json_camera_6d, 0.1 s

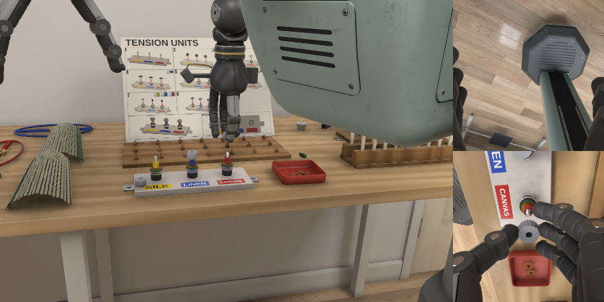R 3 -41 842, -3 94 33, -23 -33 92, 18, tips 0 -19 145, 23 13 146, 0 17 147, -23 14 146. L -210 -109 507, -2 94 34, 81 -18 56, 126, tips 0 76 145, 23 -74 147, 0 -74 147, -23 -74 147. Base. Camera 356, 2 -94 -34
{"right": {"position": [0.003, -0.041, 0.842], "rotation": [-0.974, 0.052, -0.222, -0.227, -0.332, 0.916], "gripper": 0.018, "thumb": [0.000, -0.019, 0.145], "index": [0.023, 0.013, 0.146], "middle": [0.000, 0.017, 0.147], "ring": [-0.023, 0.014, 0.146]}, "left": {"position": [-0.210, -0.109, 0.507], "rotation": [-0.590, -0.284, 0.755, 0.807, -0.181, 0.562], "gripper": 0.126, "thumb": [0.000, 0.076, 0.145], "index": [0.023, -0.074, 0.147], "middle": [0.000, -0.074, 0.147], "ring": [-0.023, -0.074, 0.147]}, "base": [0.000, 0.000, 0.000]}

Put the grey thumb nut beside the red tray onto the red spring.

{"right": {"position": [0.003, -0.040, 0.842], "rotation": [-0.974, 0.050, -0.221, -0.225, -0.331, 0.916], "gripper": 0.003, "thumb": [0.000, -0.014, 0.144], "index": [0.023, 0.014, 0.146], "middle": [0.000, 0.012, 0.146], "ring": [-0.023, 0.014, 0.147]}, "left": {"position": [-0.210, -0.109, 0.507], "rotation": [-0.590, -0.285, 0.755, 0.807, -0.181, 0.563], "gripper": 0.126, "thumb": [0.000, 0.076, 0.145], "index": [0.023, -0.074, 0.147], "middle": [0.000, -0.074, 0.147], "ring": [-0.023, -0.074, 0.147]}, "base": [0.000, 0.000, 0.000]}
